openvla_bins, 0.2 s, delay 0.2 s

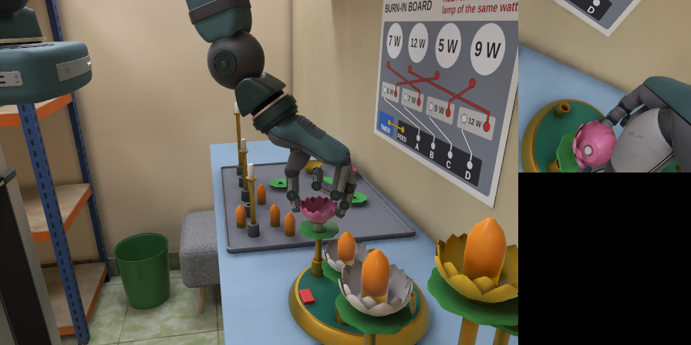R 89 49 572, 4 93 36, 94 9 -34, 32, tips 15 12 124, 15 75 125, 6 44 63. Base. Camera 1193, -3 -93 -36

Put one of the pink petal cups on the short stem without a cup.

128 131 129 128 128 128 45 128 128 128 128 128 128 128 128 128 128 128 128
